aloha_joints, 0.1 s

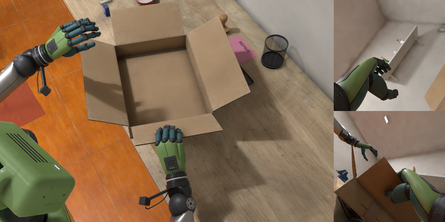R joints 29 11 -60 97 -17 15 37, 440 222 151, 41 88 -26, -10 33 94, 0, tips 17 37 124, 23 50 125, 2 48 124, -12 47 121, -26 48 109. L joints -50 39 61 119 -4 32 51, 367 523 300, 98 2 -18, -18 39 -90, 62, tips 15 -8 124, 21 -85 125, 4 -86 125, -13 -86 121, -27 -89 109. Camera 163 -397 1211, 25 52 -82, 89 -46 -3
[-0.873, 0.672, 1.063, 2.071, -0.064, 0.557, 0.892, 0.65, 0.015, -0.008, 0.124, 0.021, -0.085, 0.125, 0.004, -0.086, 0.125, -0.013, -0.086, 0.121, -0.027, -0.089, 0.109, 0.500, 0.187, -1.051, 1.686, -0.302, 0.255, 0.645, 0.00, 0.017, 0.037, 0.124, 0.023, 0.050, 0.125, 0.002, 0.048, 0.124, -0.012, 0.047, 0.121, -0.026, 0.048, 0.109]

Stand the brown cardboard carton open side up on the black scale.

[-0.873, 0.672, 1.063, 2.071, -0.064, 0.557, 0.892, 0.65, 0.015, -0.008, 0.124, 0.021, -0.085, 0.125, 0.004, -0.086, 0.125, -0.013, -0.086, 0.121, -0.027, -0.089, 0.109, 0.464, 0.174, -1.033, 1.650, -0.309, 0.307, 0.616, 0.00, 0.018, 0.070, 0.107, 0.019, 0.034, 0.117, 0.005, 0.040, 0.119, -0.011, 0.043, 0.119, -0.026, 0.048, 0.108]
